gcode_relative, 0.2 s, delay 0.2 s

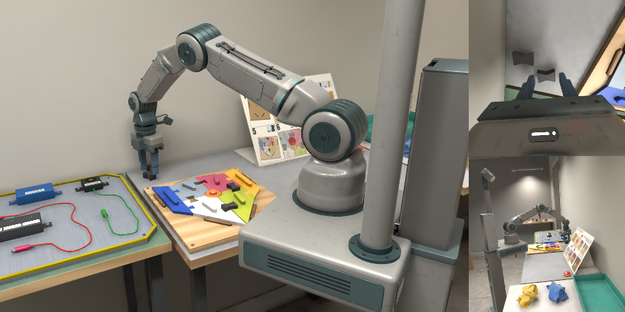R 698 -97 37, 0 0 -100, -99 17 0, 50. Base. Camera -199 815 569, 49 -79 -37, -85 -52 -1

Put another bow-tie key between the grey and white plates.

G91 G1 X-0.1 Y0.4 Z-2.8
